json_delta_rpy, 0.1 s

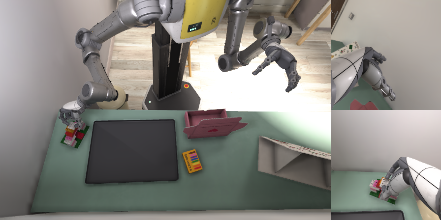R 210 -716 134, 36 -35 -87, -70 -72 -1, 13, tips 16 31 122, 18 71 124, 7 49 68, -11 46 60. L 525 15 440, 47 -86 -20, -88 -46 -10, 104, tips 9 10 133, 25 -112 135, 6 -113 135, -11 -113 131. Base. Camera 677 -520 943, -38 25 -89, 47 88 5

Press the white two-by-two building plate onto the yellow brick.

{"right": {"position": {"x": -1.4, "y": -3.9, "z": -3.0}, "rotation": {"roll": 0.0, "pitch": 0.1, "yaw": -0.6}, "grip": 0.00}}
